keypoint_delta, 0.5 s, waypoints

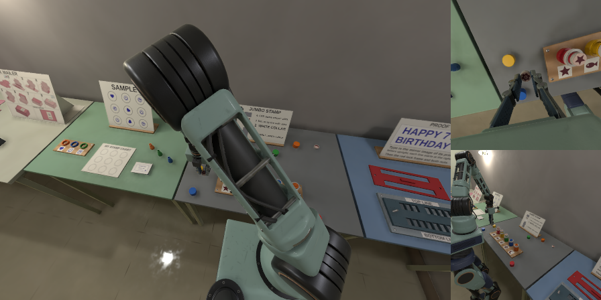R -105 686 367, 0 100 1, 98 1 -19, 25. Base. Camera 772, 0 81 58, 100 0 0

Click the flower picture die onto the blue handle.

R657450478525499494476499504 B500500500
